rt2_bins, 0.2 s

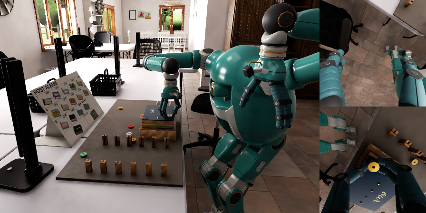R 396 -27 869, -1 1 -100, 98 21 0, 17, tips 0 -17 145, 12 17 146, -12 17 146. L 320 424 1053, 0 0 -100, 0 -100 0, 126, tips 0 75 145, 12 -74 147, -12 -74 147. Base. Camera 776 847 1275, -33 -88 -35, -94 35 1

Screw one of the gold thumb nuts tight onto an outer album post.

0 128 128 128 126 128 40 251 128 128 128 128 128 128 128 128 128 128 128 128 128 128 128 0 128 128 128 128 128 128 128 128 128 128 128 128
